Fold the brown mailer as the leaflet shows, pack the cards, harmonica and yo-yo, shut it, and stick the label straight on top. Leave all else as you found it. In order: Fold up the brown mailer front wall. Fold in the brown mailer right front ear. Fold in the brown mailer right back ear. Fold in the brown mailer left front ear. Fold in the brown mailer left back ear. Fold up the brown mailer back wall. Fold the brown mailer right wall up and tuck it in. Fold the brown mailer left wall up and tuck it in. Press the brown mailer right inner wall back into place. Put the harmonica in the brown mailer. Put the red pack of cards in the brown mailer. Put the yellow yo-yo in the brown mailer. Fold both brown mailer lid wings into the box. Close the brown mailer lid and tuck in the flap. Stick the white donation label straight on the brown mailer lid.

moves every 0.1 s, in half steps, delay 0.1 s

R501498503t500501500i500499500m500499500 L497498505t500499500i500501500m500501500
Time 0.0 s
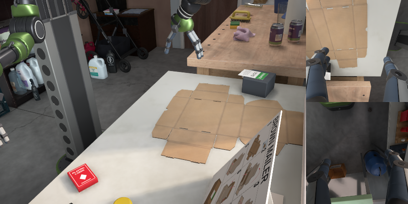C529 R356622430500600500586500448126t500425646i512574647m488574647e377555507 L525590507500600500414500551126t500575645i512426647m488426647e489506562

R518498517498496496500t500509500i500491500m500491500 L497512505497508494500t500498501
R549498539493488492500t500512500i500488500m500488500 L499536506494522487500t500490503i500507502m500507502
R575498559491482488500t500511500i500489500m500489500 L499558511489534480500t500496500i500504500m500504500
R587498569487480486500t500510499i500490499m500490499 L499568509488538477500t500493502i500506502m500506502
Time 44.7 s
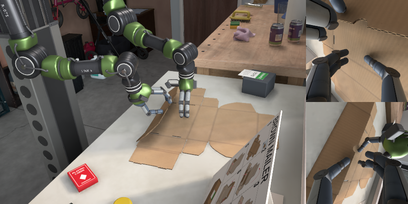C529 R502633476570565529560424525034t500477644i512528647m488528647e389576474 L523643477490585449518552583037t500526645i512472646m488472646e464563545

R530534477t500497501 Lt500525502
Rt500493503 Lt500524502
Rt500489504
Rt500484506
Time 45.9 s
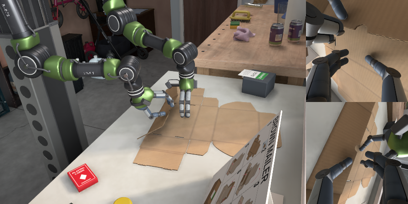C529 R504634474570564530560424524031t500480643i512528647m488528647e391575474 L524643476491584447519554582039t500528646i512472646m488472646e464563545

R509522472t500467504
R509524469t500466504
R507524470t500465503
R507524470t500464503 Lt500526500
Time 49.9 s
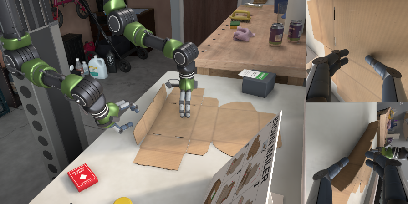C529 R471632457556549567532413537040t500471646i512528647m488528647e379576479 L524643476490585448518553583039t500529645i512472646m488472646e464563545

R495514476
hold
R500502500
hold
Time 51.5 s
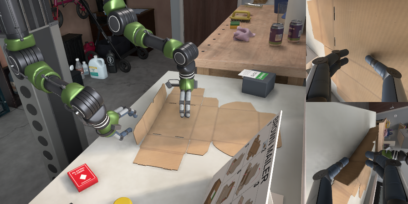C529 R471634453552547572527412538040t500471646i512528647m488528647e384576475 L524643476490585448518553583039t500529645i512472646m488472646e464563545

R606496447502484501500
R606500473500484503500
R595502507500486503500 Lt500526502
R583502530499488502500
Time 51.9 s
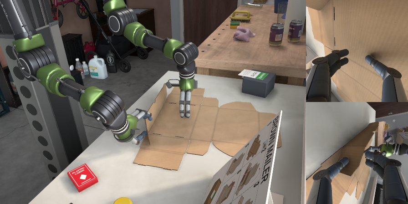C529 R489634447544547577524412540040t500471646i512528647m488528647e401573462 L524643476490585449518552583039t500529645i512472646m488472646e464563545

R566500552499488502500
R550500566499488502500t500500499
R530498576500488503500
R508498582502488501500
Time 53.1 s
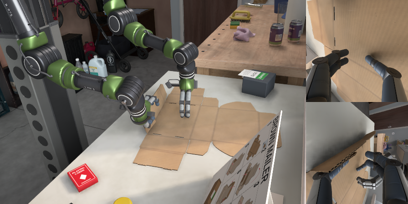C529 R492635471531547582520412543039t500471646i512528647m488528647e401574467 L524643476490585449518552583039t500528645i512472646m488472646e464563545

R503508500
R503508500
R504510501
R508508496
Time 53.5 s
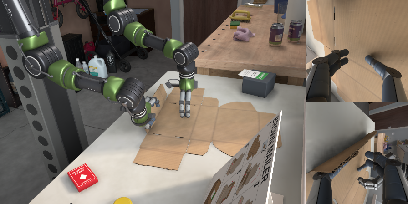C529 R492636471531547582520412543039t500471646i512528647m488528647e402574467 L524643476490585449518552583039t500528645i512472646m488472646e464563545

R523496473500504500500
R541484443500510500500
R536476419498514499500
R519472409498514499500
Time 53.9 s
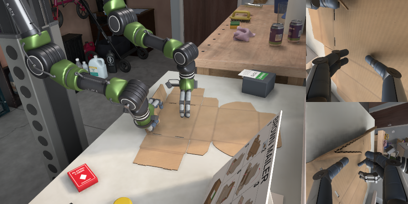C529 R496635466534547581521412542040t500471646i512528647m488528647e405573465 L524643476490585448518552583039t500528645i512472646m488472646e464563545

R487474412498514499500 Lt500527501
R469476419498516499500
R489482429496524502500
R528484436492534504500
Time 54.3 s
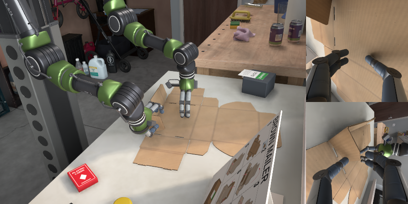C529 R494630449543548577525412541040t500471646i512528647m488528647e405572461 L524643476490585449518552583040t500529645i512472646m488472646e464563545

R565492434490540507500 Lt500527502
R583502430488544509500
R592512429489544512500 Lt500526502
R594518429489544512500
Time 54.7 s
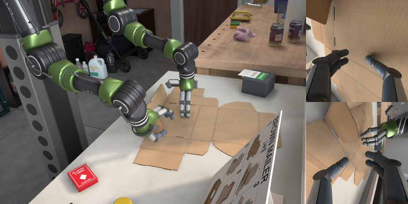C529 R505630438556553563537415539040t500471646i512528647m488528647e409571458 L524643476490585449518552583040t500529645i512472646m488472646e464563545

R599524429486544512500
R595530434486542512500
R580538448488534509500
R557544465492524507500
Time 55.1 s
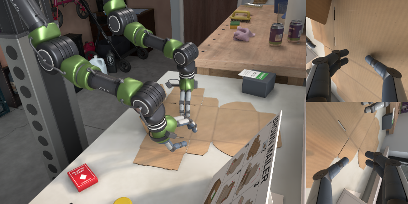C529 R523635425566562542553422532040t500471646i512528647m488528647e425562450 L524643476490585449518552583039t500529645i512472646m488472646e464563545

R532534484495514504500
hold
hold
hold
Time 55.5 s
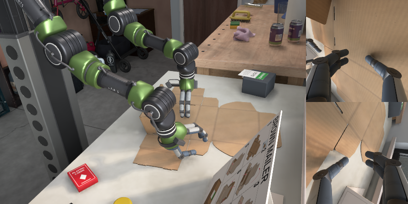C529 R527639422568564537556423531040t500471646i512528647m488528647e430559448 L524643476490585449518552583039t500529645i512472646m488472646e464563545

hold
hold
R500514500
R499526502
R502526511
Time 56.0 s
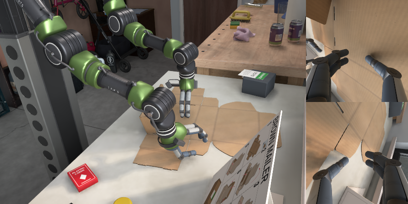C529 R527641422568564537556423531040t500471646i512528647m488528647e431558448 L524643476490585449518552583039t500529645i512472646m488472646e464563545

R507514520500502500500
R506496522t500499500
R504486515
R499488504 Lt500526502
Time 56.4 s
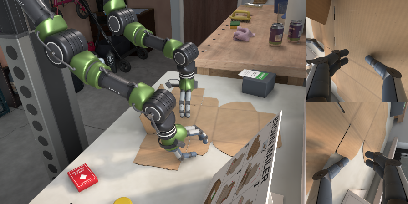C529 R528642424568564535556423531042t500469646i512528647m488528647e431559449 L524643476490585449518552583040t500529645i512472646m488472646e464563545

R496498492
R495508486
R498516493
R504514508
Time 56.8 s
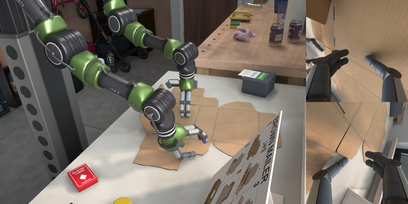C529 R527642423568564536556423530040t500471646i512528647m488528647e431558448 L524643476490585449518552583039t500528645i512472646m488472646e464563545

R507506520
R505494519
R503484512
R503478512t500499500
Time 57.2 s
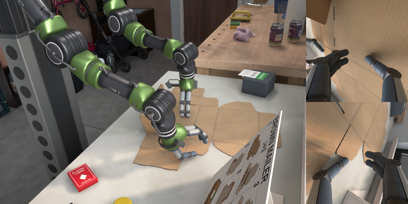C529 R528641424568564535556423531041t500470646i512528647m488528647e431559449 L524643476490585449518552583039t500528645i512472646m488472646e464563545

R502472514
R503466520
R505460524t500502500
R506458532t500503500
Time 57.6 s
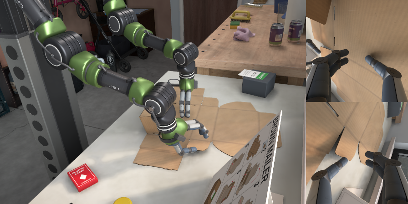C529 R528636425568564535556423531042t500469646i512528647m488528647e428561451 L524643476490585449518552583039t500529645i512472646m488472646e464563545

R508458539
R514460548t500503500
R516464555
R520472563
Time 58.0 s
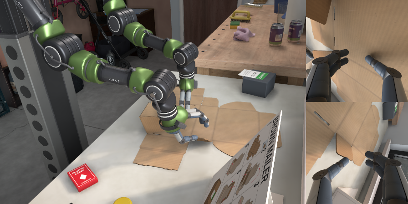C529 R530628431568564535556423531037t500474645i512528647m488528647e426563455 L524643476490585449518552583040t500529645i512472646m488472646e464563545

R524480568
R524490571t500497501
R522496570t500497501
R520508566
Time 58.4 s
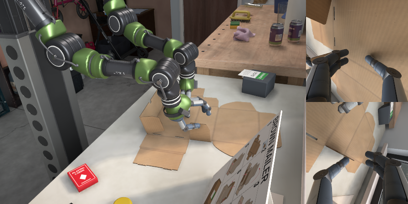C529 R533625441568564536556423531038t500472646i512528647m488528647e426564458 L524643476490585449518552583039t500528645i512472646m488472646e464563545

R520520563t500498500
R518532559
R517538551
R513546542
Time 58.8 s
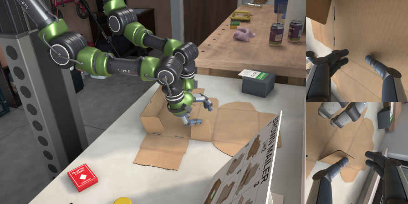C529 R537630453568564536556423530040t500471646i512528647m488528647e428564462 L524643476490585449518552583039t500528645i512472646m488472646e464563545

R511550536
R508552526
R508550519
R507536510
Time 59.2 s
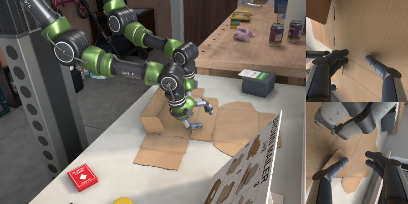C529 R538638458568564536556423530040t500470646i512528647m488528647e431562463 L524643476490585449518552583039t500528645i512472646m488472646e464563545

R508520503
R508508499 Lt500527501
R511506498
R512504497t500494501
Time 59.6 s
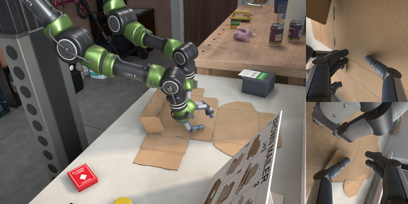C529 R540640458568564536556423530036t500475644i512528647m488528647e434560463 L524643476490585448518552583040t500529645i512472646m488472646e464563545

R512504497t500493502
R512504497 Lt500527502
R511498496t500492502
R502470484t500491502
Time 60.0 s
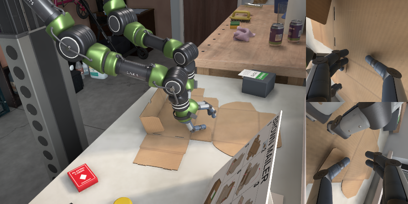C529 R541640457568564536556423530036t500474645i512528647m488528647e436559462 L524643476490585448518553583040t500529645i512472646m488472646e464563545

R495436466
R486420446t500494501
R478426430t500498500 L492522504
R473452417t500503499 L492502504
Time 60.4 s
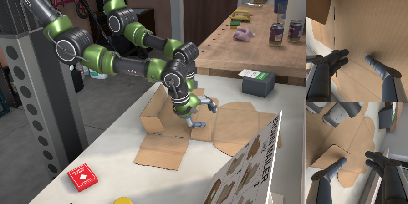C529 R539629450568564536556423530045t500465647i512528647m488528647e431562460 L524643476490585448518552583039t500528645i512472646m488472646e464563545

R466474416499498502500t500505499 L488480509
R444492455494486508500 L469462534494496505500
R420500507489474514500 L447450563486494509500t500519499
R414502557485464516500 L427442583480492510500t500507499
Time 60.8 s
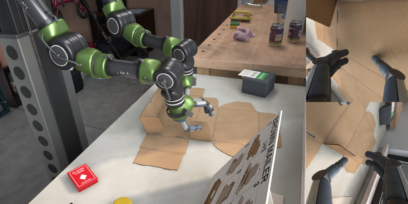C529 R533626439565566538557425534041t500470646i512528647m488528647e428563457 L522639479489584447516554583061t500550648i512472646m488472646e461565548

R425500589485460516500t500501500 L422436589477490510500t500485499
R446504604485458516500 L419438589479490511500t500478499
R462510612486458515500 L425440586479490511500t500480498
R470526615486458515500 L426444587479490511500t500489499
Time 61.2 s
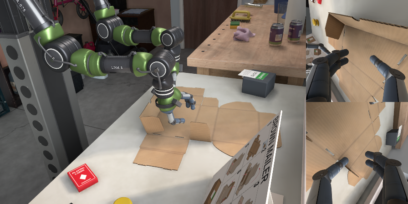C529 R520627457546577545553436556040t500471646i512528647m488528647e421568465 L507627495488575435507565575045t500534646i512472646m488472646e442574567

R470540615488456513500 L427452590479490511500
R466552615486456512500 L428472598476490509500t500498500
R465556606486458512500 L433496605474492505500
R473560575490472507500 L447526606472492501500
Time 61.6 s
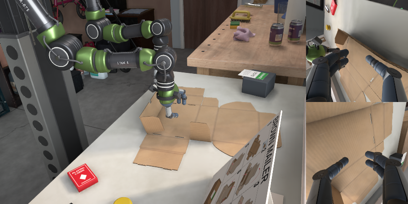C529 R514635476528583548541445573040t500471646i512528647m488528647e421568471 L496621511488565425499575566040t500530646i512472646m488472646e424576578

R487560538 L469552600469492494500
R494554511 L499576587468492489500
R498544499 L521588569471492485500
R498528499500500500500 L523566543481494488500
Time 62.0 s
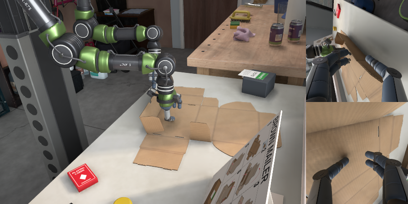C529 R513644481523585547537447576035t500475644i512528647m488528647e422567473 L494632526494550414500586550040t500529646i512472646m488472646e413575579

R499520502t500495502 L514536521
Rt500491503
R501514506t500488504
Rt500486504
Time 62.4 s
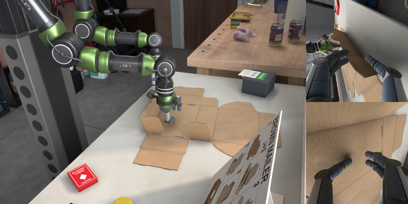C529 R512644480523585547537448577031t500479643i512528647m488528647e423567473 L495636529497547412502588547040t500529646i512472646m488472646e413575578

Rt500484504
Rt500483505
Rt500481505
Rt500480505 L503502500
Rt500479504 L504502498
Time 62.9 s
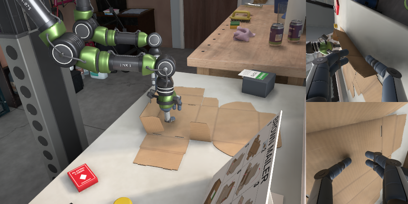C529 R512644480523585547537448577033t500478644i512528647m488528647e423567473 L495636529497547412502588547040t500529646i512472646m488472646e413575578

Rt500478504
Rt500477504
Rt500476504
Rt500475504
Rt500474504
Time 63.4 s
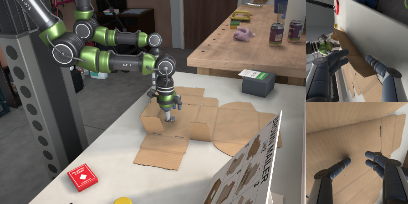C529 R513644481523585547537448577035t500476644i512528647m488528647e423567473 L496636529497547412502588547040t500529646i512472646m488472646e414575578

Rt500473503 L524494498
Rt500473503 L565484494499502502500
Rt500472503 L595480481499504502500
Rt500472503 L601488463500508503500
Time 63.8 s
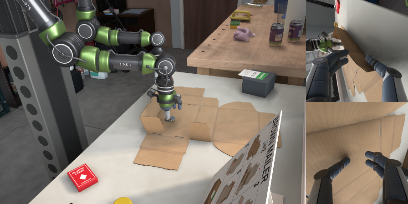C529 R513643481523585547537448577036t500475645i512528647m488528647e423567473 L503634528496547412502588547040t500529646i512472646m488472646e422576577

Rt500471503 L583496447502512501500
Rt500471502 L564502433502512501500
Rt500470502 L538502423502512501500
L516500417502512501500
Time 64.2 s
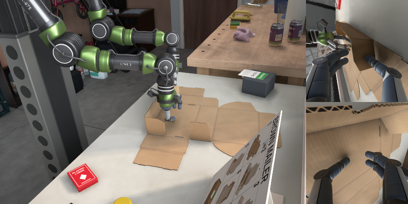C529 R513643481523586547537448577037t500474645i512528647m488528647e423567473 L515634518490547412504588547040t500529645i512472646m488472646e438575575

Rt500470502 L492500418500512503500
Rt500469502 L472498424500512503500
Rt500469501 L450500434499512502500t500499500
Rt500468501 L430498450500514500500
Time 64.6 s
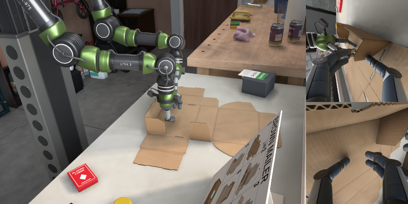C529 R513643481523585547537448577037t500474645i512528647m488528647e423567473 L511634505483547414507588547040t500530645i512472646m488472646e440575572

L427500467500512500500
Rt500468501 L446500482
Rt500468501 L470504493
Rt500468501 L491506496
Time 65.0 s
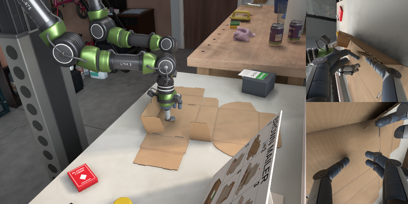C529 R513643481523585547537448577038t500473645i512528647m488528647e423567473 L501633501478548415509588547040t500529645i512472646m488472646e434576574

L500510497
Rt500468501 L502510497
L504510498
L504510498
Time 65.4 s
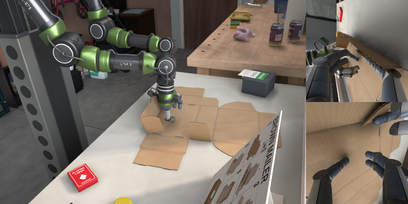C529 R513643481523585547537448577038t500473645i512528647m488528647e423567473 L501635501478547415509588546039t500528645i512472646m488472646e434576574

Rt500467501 L504510498
L502510497t500501500
L522502504500498500500
L555492514500494500500
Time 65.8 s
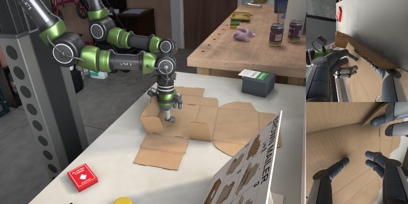C529 R513643481523585547537448577038t500473645i512528647m488528647e423567473 L502636501478547415509588546039t500528645i512472646m488472646e435575573

Rt500467500 L577480531500488500500t500501500
L576474552500486500500
L554474571501486498500
Rt500467501 L529476585501486498500
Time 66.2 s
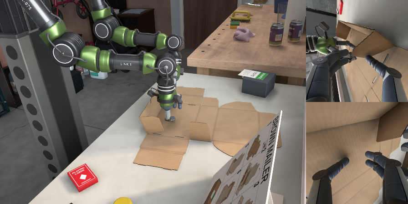C529 R513643481523585547537448577038t500472644i512528647m488528647e423567473 L513633507484547413506588547040t500529645i512472646m488472646e440575572

L498482579502484497500
L466490562504482498500
L443496542510482497500
L430500532511482498500
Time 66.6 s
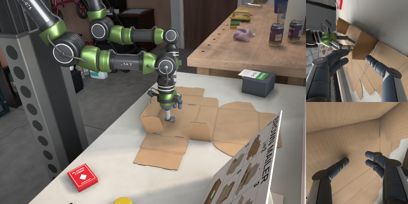C529 R513643481523585547537448577038t500472644i512528647m488528647e423567473 L510630521494549413503587549040t500529645i512472646m488472646e430576576

L423498509514478498500
Rt500468501 L415498473517474501500
L426496442517470501500
L456496422516472502500
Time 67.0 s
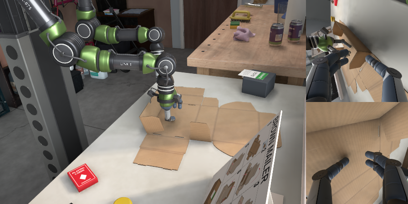C529 R513643481523585547537448577038t500472644i512528647m488528647e423567473 L498630520505556417497583556040t500529645i512472646m488472646e416575579

L498496426512478501500
L532498441
L535496471
Rt500469502 L510490500
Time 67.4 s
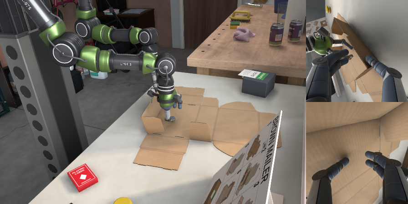C529 R513643481523585547537448577038t500472644i512528647m488528647e423567473 L499629509514562423489579561040t500530645i512472646m488472646e417575582

L496482535500498500500
L506474568500494500500t500499500
L544478571500490500500
L584496549502488501500
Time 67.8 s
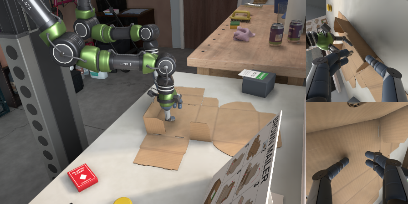C529 R513643481523585547537448577039t500472645i512528647m488528647e423567473 L499625516516561423488579560040t500529645i512472646m488472646e414575583

L613514520502486501500
Rt500470501 L626524503503486502500
L627526498503484500500
L627526498503484500500
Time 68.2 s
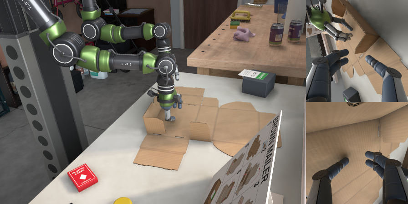C529 R513643481523585547537448577039t500472645i512528647m488528647e423567473 L520628521522562425482578559040t500529645i512472646m488472646e429576576

L627526498503484500500
Rt500470502 L627524498504484501500
L627524498504484501500
L625524497504484501500
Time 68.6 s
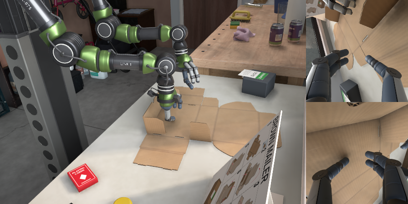C529 R513643481523585547537448577038t500472645i512528647m488528647e423567473 L539632521528563427477578559040t500529645i512472646m488472646e442575573

L610530498503486500500
L582538495503488500500
L551538496
hold
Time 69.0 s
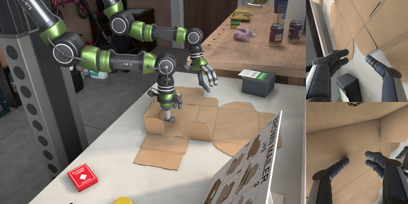C529 R513643481523585547537448577038t500473645i512528647m488528647e423567473 L557638521534564431472577558040t500529645i512472646m488472646e462569568

hold
hold
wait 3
L501504496
hold
